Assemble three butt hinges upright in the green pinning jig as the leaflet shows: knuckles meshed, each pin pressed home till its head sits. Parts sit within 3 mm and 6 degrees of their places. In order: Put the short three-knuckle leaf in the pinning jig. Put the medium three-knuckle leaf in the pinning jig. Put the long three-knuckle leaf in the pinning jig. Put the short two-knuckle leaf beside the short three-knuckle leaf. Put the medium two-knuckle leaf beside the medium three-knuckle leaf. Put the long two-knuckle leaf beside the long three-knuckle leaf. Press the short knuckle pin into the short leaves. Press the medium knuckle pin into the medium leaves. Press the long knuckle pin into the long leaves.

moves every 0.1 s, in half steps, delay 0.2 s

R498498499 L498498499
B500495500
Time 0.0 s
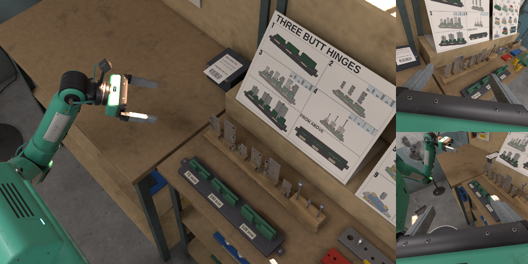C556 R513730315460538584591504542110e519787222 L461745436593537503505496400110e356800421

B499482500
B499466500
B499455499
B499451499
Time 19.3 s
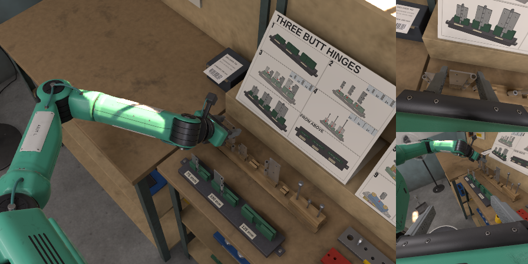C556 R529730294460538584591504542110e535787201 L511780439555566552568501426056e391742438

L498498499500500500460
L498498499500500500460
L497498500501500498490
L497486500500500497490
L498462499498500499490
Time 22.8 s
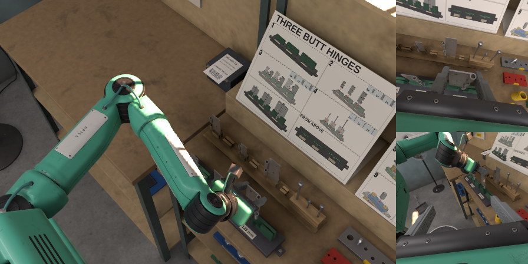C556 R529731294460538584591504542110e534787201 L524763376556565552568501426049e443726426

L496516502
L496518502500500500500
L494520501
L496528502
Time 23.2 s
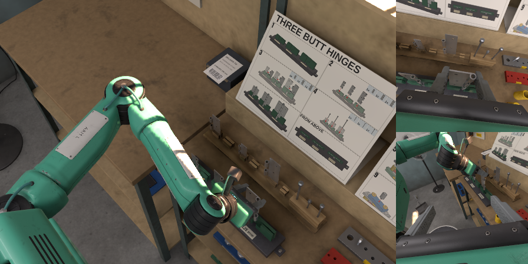C556 R529731294460538584591504542110e534787201 L524767376556565551567501426049e442728426

L497534500
L497534500
L497528500
L496514499
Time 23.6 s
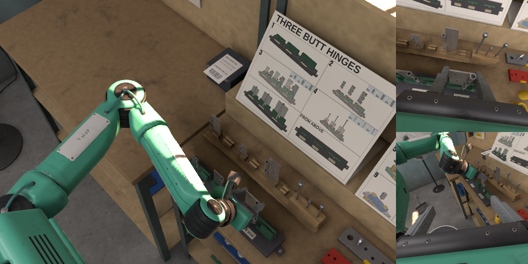C556 R529731294460538584591504542110e534787201 L523773376556565551567501426049e442732426

hold
L497498500
hold
L497500500500500500511
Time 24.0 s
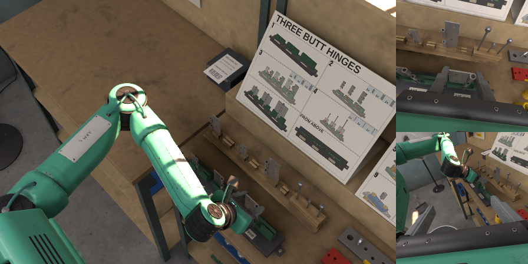C556 R529731294460538584591504542110e534787201 L523777376556565552567501426049e442735426

hold
hold
hold
L497494500
L497480500e502484501
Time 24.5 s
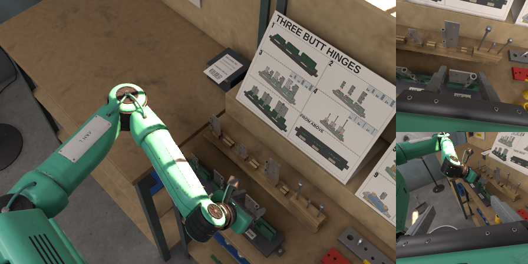C556 R529731294460538584591504542110e534787201 L523778376556565552567501426060e442735426

L496466502e502476501
L497458503500498500500e500478503
L498460509497494500500e500476503
L499476517489484501500e500472503
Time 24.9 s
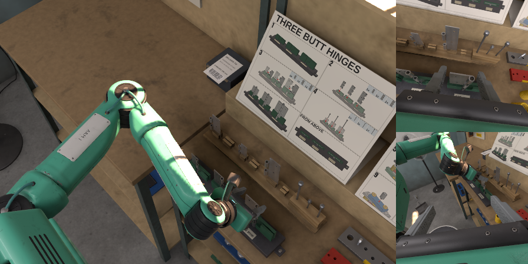C556 R529731294460538584591504542110e535788201 L523773377556565552567501426060e442732426

Re500498500 L501490524482474500460e502476501
L503498528480470499460e501488498
L501502530482468500461e500506500
L502504533480468502500
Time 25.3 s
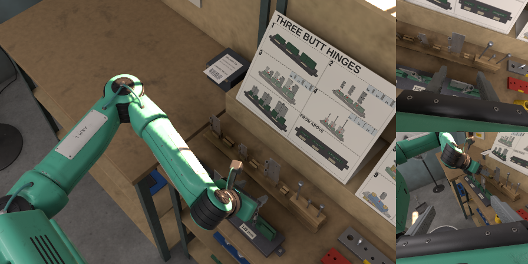C556 R530730294460538584591504542110e535787201 L524768380548570553577495436048e442727426

L502500533479470501500
L499504536479470501500
L496506539482468500500
L493508536482468500500
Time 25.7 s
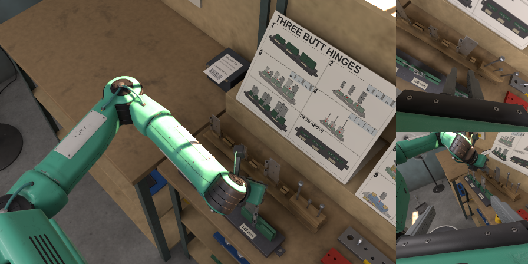C556 R530731294460538584591504542110e535787201 L525770387535578551590487457020e441729427

L492508535480470499500
L488510537479470501500
L484512541480468502500
L483516543482468500500
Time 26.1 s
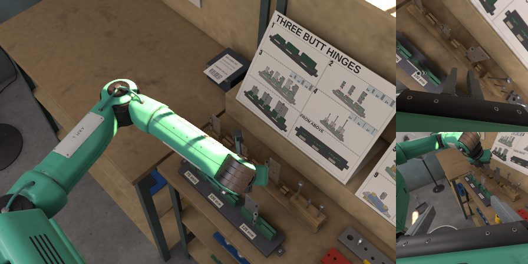C556 R530731294460538584591504542110e535787201 L524771395524585546597483482020e439732428

L481516544480470499500
L480516543479470501500
L481516544479468501500
L481516544482468500500
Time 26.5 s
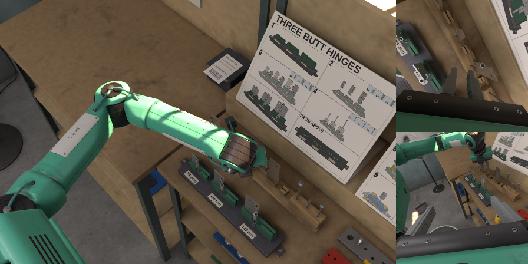C556 R529731294460538584591504542110e535787201 L521775404513592537598483507020e434737430

L483516543482468500500
L484514541480470502500
L486514535480470499500
L490510531482470500500
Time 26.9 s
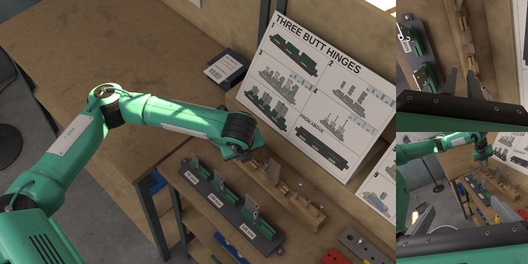C556 R529731294460538584591504542110e535787201 L518779414505597525593486533020e428740431

L494510526482472500500
L504512529482474500500
L513514537484474500500
L520512535484476500500
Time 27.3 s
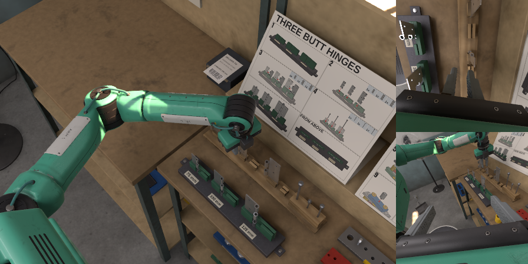C556 R529731294460538584591504542110e535787201 L516782420501599512584493554020e425743432

L520508527487480500500
L511504512493488499500
L503500503
hold
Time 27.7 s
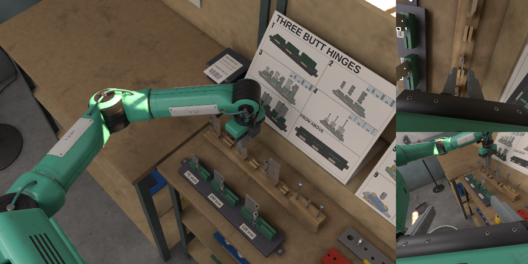C556 R529731294460538584591504542110e535787201 L521785427499600501574500567020e428745430

hold
L496508499
L496518499
L497526497
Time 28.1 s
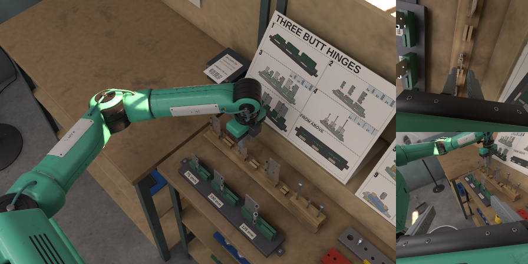C556 R529731294460538584591504542110e535787201 L521785427500600501574500568020e429745430

L498528499502500501500
L498528499
L498522499
L497512500
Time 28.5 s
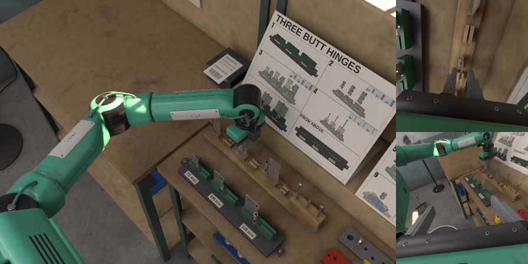C556 R529731294460538584591504542110e535787201 L521791427499600501574500568020e428747430

hold
hold
L497498500498500499480
hold
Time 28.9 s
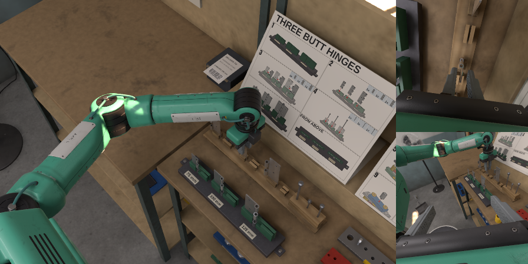C556 R529731294460538584591504542110e535787201 L521793427499600502574500568020e428748429

L497498500500500500500
hold
L498494499
L498474499
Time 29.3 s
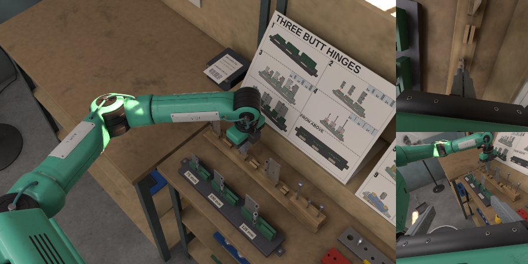C556 R529731294460538584591504542110e535787201 L521793427499600501574500568001e428749429

L494454495
L474452478
L451460462
L443470466
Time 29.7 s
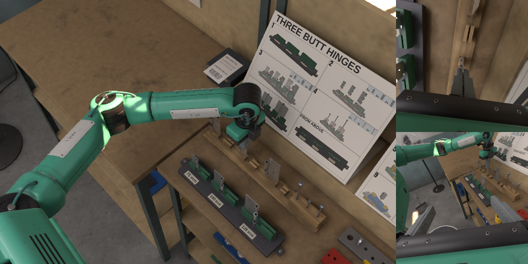C556 R530731294460538584591504542110e535787201 L520787426499600501574500568001e428746430

L442480476e459492515
L443486481
L443488478
L430490468
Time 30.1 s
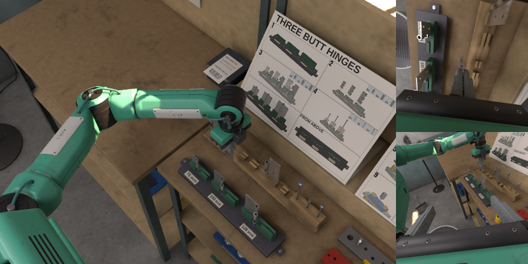C556 R529730294460538584591504542110e535787201 L509782420499600501574499568001e420745433

L422494459
L437498460
L459502468
L481502482
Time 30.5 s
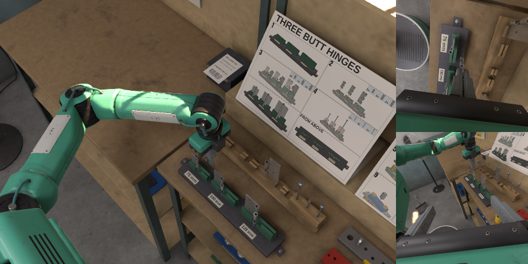C556 R529730294460538584591504542110e535787201 L494780413500600501574500568001e408745436

hold
L498498499
hold
hold
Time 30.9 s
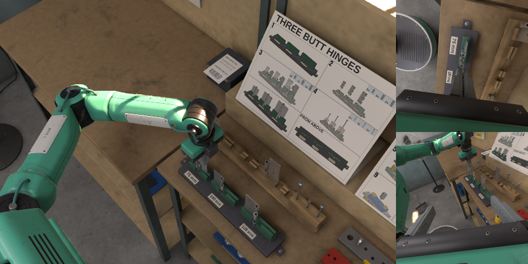C556 R529731294460538584591504542110e535787201 L491781410499600501574500568001e404746436

L497498500
L496504502
L495514503
L495518503
L496516502
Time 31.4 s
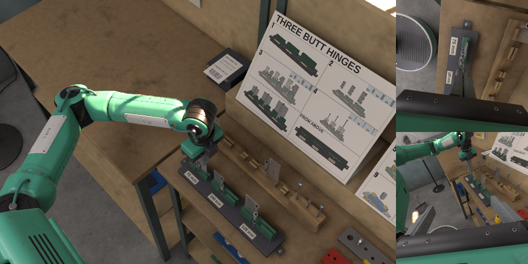C556 R529731294460538584591504542110e535787201 L491782410499600501574500568001e404746436

L497516500
L498522499
L498526499
L498524499
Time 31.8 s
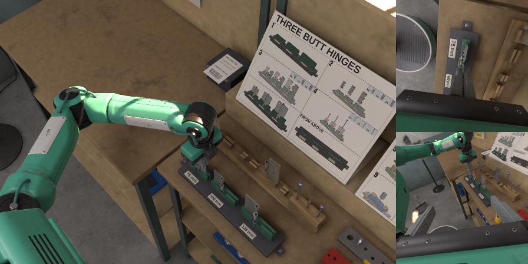C556 R529731294460538584591504542110e535787201 L490786410499600501574500568001e403748436

L496516502
L492508504
L489500507
L488498508
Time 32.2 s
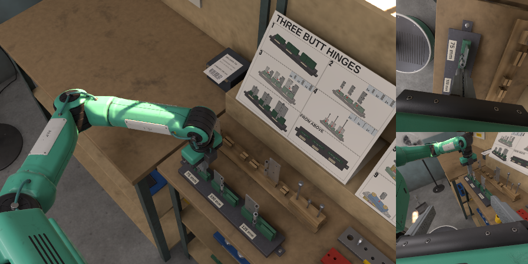C556 R529731294460538584591504542110e535787201 L490791411499600501574500568001e402750436

L491498508
hold
hold
L497498500500500500519
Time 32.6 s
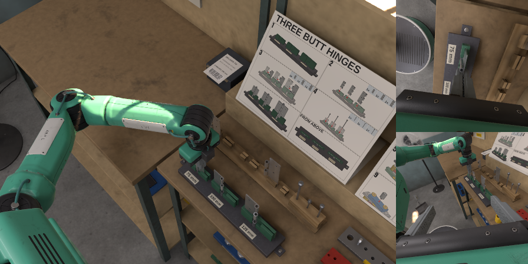C556 R529730294460538584591504542110e535787201 L488791412499600501574500567001e400750436

hold
hold
hold
L498496499
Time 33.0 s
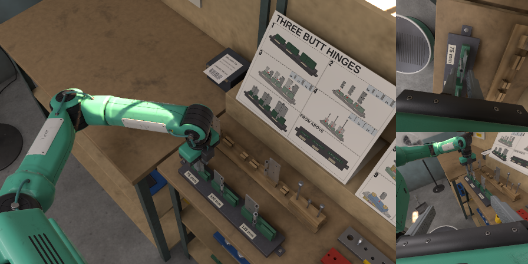C556 R529731294460538584591504542110e535787201 L488791412499600500574500568020e399750436

L498484499
L499468502
L506456515
L516452534
L526462563
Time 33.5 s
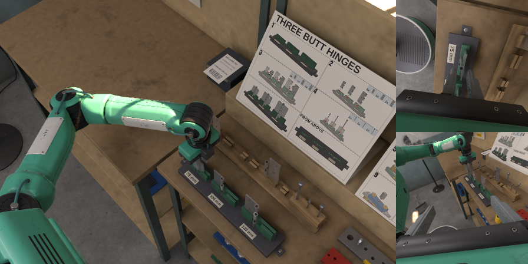C556 R529731294460538584591504542110e535787201 L488788413499600501574500568020e400749436

L527476587
L516482599
L507484602
L513492594
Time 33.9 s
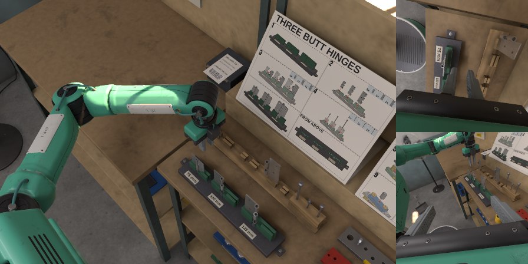C556 R529731294460538584591504542110e535787201 L493780425499600500574501568020e403744437

L524500577
L528504554
L523506532
L513504513503500500500
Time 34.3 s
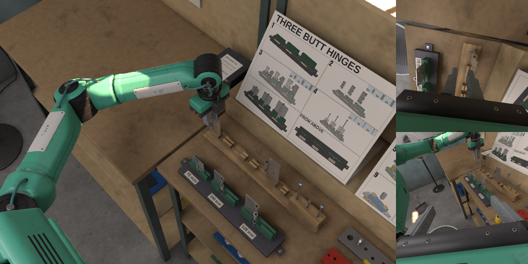C556 R529730294460538584591504542110e535787200 L497778445499600500574501568020e406741437

hold
hold
hold
hold
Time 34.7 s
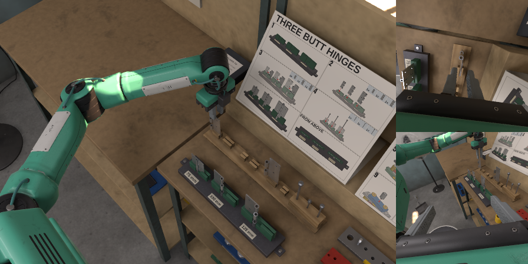C556 R529731294460538584591504542110e535787201 L500779449499600501574500568020e410741437

hold
hold
L500500497
hold
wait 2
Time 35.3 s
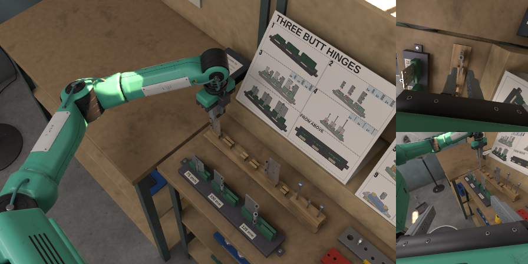C556 R529730294460538584591504542110e535787201 L501779449499600501574500568020e410741437

L497506500
L497516500
L498526499
L498530499
L498528499
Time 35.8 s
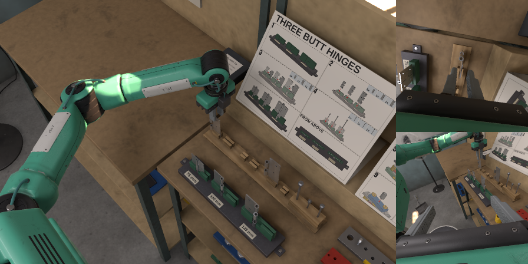C556 R529730294460538584591504542110e535787201 L501782449499600501574500568020e410742436

L497520500
L498510499
hold
hold
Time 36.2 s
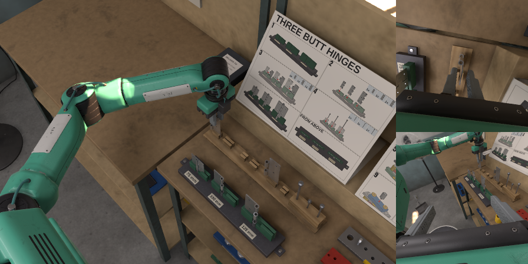C556 R529731294460538584591504542110e535787201 L501788449499600501574500568020e409744436

L497498500500500500480
hold
hold
hold
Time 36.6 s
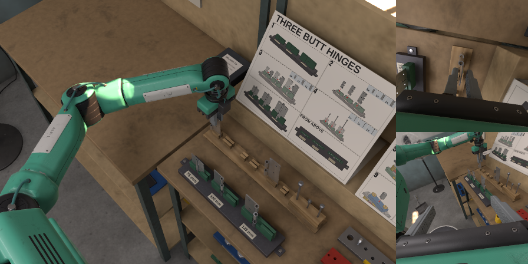C556 R529731294460538584591504542110e535787201 L501788449499600501574500568005e409744436

L497494497
L497476497
L494454495
L478446479
L463452457
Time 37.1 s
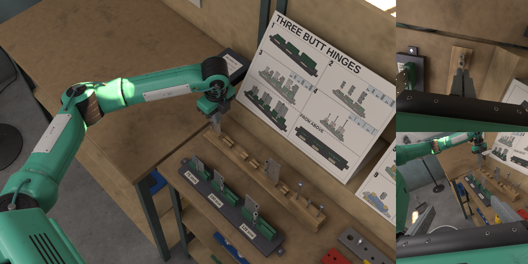C556 R529731294460538584591504542110e535787201 L500786449499600501574500568001e409744436

L475464430
L504476407e512482502
L533486397e538478498
L550488399e562486491
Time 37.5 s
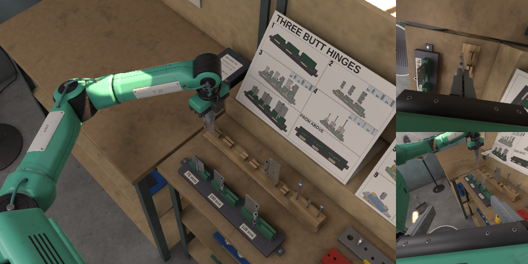C556 R529730294460538584591504542110e535787200 L496776441499600501574500568001e405741437

L556490398
L556488398497500500500e574488483
L553488398e572476482
L545490399e569480479
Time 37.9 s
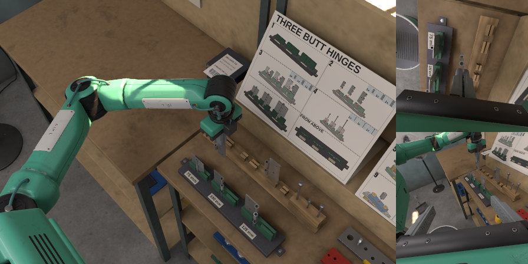C556 R529731294460538584591504542110e535787201 L505774419499600501574500568001e416738436

L518494406e548496483
L492500416e529508487
L475502440e507512495
L473502464
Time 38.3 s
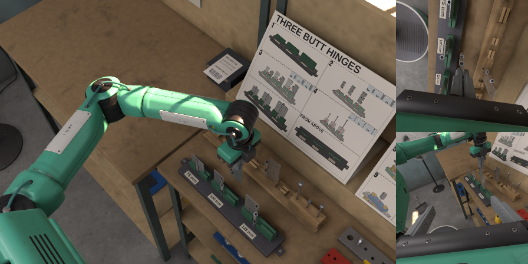C556 R530731294460538584591504542110e535787201 L514773398499600501574500568001e429735432

L480500486
hold
hold
hold
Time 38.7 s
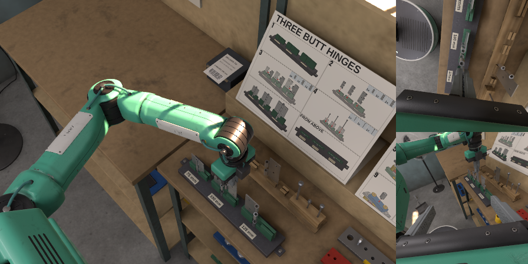C556 R529731294460538584591504542110e534787201 L510773389499600501574500568001e429736431

L496508502
L493518505
L493520505
L496518502501500498500
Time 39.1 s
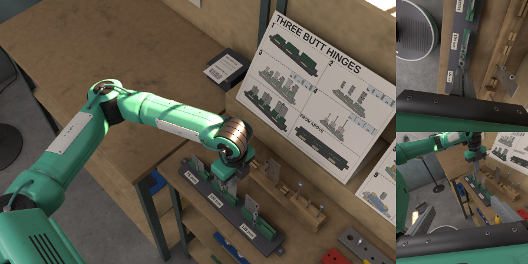C556 R529731294460538584591504542110e534787201 L510774389499600500574501568001e429737432

L498522499
L498532499
L497534500
L496530502
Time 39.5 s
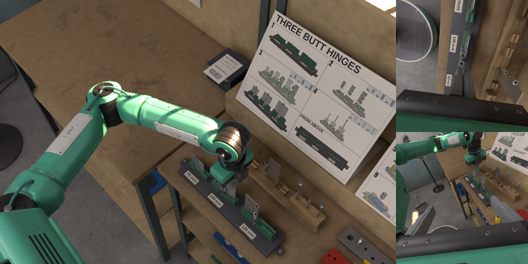C556 R529731294460538584591504542110e534787201 L509779390500600501574500568001e428739432

L493516505
L490504509
L488498511
L487498510
